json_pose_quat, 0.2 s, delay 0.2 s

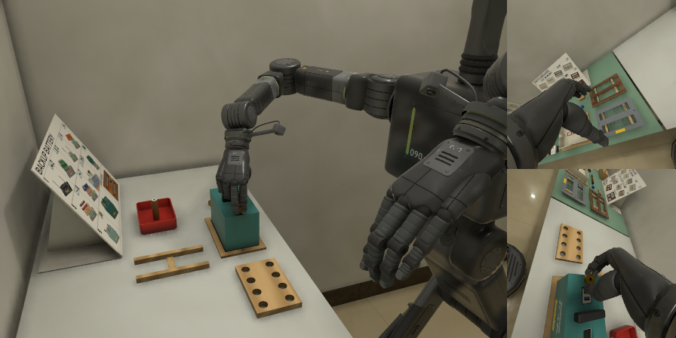R 411 -243 125, -1 0 -100, 52 85 -1, 16, tips 14 32 124, 24 61 125, 6 65 125, -10 43 56, -22 42 50. L 418 283 339, 0 0 -100, -100 0 0, 96, tips 15 12 123, 21 -106 124, 4 -106 125, -13 -107 122, -28 -104 102. Base. Camera 751 561 627, -38 -82 -42, -91 42 0
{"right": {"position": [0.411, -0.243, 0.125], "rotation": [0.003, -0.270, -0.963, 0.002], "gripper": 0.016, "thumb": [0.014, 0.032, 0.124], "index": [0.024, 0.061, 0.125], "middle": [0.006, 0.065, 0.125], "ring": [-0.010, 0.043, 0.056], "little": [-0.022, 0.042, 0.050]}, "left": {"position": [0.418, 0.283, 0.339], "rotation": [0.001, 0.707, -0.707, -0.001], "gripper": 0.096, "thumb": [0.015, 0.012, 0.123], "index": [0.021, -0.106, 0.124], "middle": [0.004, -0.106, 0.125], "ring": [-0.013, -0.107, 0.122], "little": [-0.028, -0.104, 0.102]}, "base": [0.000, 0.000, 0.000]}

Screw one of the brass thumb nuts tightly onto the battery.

{"right": {"position": [0.408, -0.241, 0.123], "rotation": [0.004, -0.551, -0.834, 0.001], "gripper": 0.001, "thumb": [0.019, 0.045, 0.120], "index": [0.022, 0.054, 0.123], "middle": [0.006, 0.056, 0.122]}, "left": {"position": [0.418, 0.282, 0.340], "rotation": [0.000, 0.707, -0.707, -0.001]}}
